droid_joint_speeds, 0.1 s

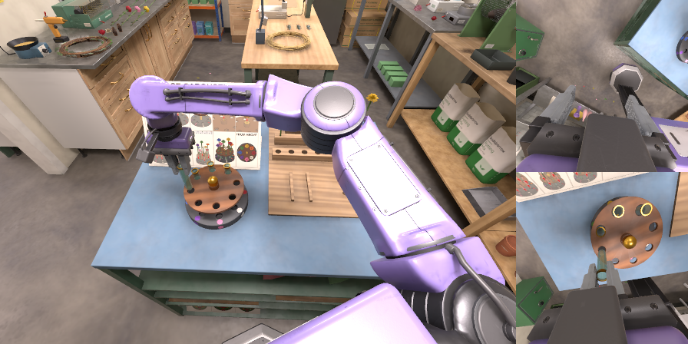R joints 107 6 72 65 -36 -101 111, 565 8 185, -1 1 -100, -42 -91 0, 19. L joints 161 -17 -59 91 63 -115 -18, 374 453 442, 0 0 -100, 0 -100 0, 94. Torso joints 823. Base. Head -23 50. Camera 122 -29 635, 60 -25 -76, -38 -92 0

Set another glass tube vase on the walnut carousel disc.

[-0.05, 0.01, -0.02, 0.03, -0.06, 0.07, -0.01, 0.85, 0.00, 0.00, 0.00, 0.00, 0.00, 0.00, 0.01, 0.00, 0.000, 0.000, 0.000, 0.00, 0.00, 0.00]
